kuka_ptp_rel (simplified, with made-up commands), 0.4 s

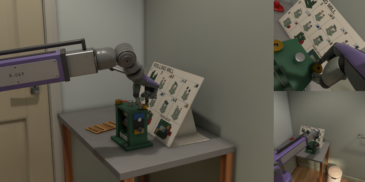R joints 11 97 72 23 -68 -40, 681 -46 164, 0 0 -100, 90 43 0, 5, tips 15 28 122, 15 65 123, 7 32 74, -8 29 68, -16 30 58. Torso joints 618. Base. Camera 169 -1271 555, 36 90 -25, 93 -37 -1

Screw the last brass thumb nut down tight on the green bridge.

PTP_REL {A1 -8.26, A2 0.26, A3 -20.2, A4 -32.43, A5 3.55, A6 55.35}
GRIP(0.0)
SET_thumb({thumb_x 2.2, thumb_y 10.8, thumb_z -5.4})
SET_index({index_x 2.1, index_y -11.7, index_z -5.0})
SET_middle({middle_x 0.1, middle_y 0.9, middle_z -2.8})
SET_ring({ring_x 0.1, ring_y 0.4, ring_z -1.9})
SET_little({little_x -0.2, little_y 0.0, little_z -1.4})
